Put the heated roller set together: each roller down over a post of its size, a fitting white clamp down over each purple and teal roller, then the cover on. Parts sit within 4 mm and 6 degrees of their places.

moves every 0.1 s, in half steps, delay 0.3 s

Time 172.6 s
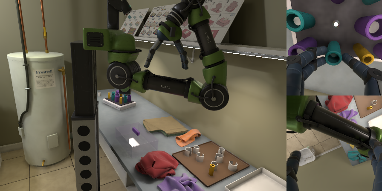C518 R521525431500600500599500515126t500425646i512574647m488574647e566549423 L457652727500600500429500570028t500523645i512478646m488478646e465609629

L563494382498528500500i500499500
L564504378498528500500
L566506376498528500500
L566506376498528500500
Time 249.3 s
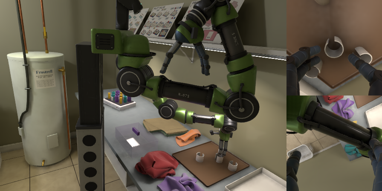C518 R533525409500600500599500514126t500425646i512574647m488574647e579548401 L625662501500600500528500596052t500535645i512467646m488466647e540604517

L496526498
L494538502
L494538502
L496530504
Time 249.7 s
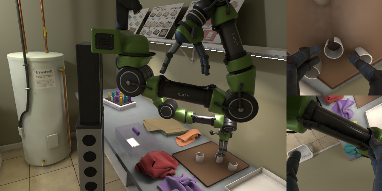C518 R534525409500600500599500514126t500425646i512574647m488574647e579549401 L625663501500600500528500596052t500535645i512467646m488466647e540604517

L498518502t500496501i500504501m500504500
Lm500505500
L498502500t500495500i500505500m500505500
Lt500495500i500506500m500505500
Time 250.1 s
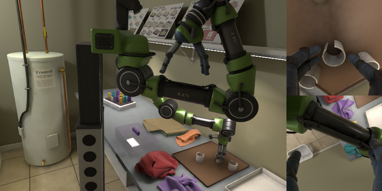C518 R533525409500600500599500515126t500425646i512574647m488574647e579549401 L625670501500600500528500596052t500535645i512467646m488466647e540604517

R496498504 Lt500498499i500502499m500501499
Lt500494499i500505499m500504499
Lt500490497i500508498m500507498
Lt500488497i500510498m500509498
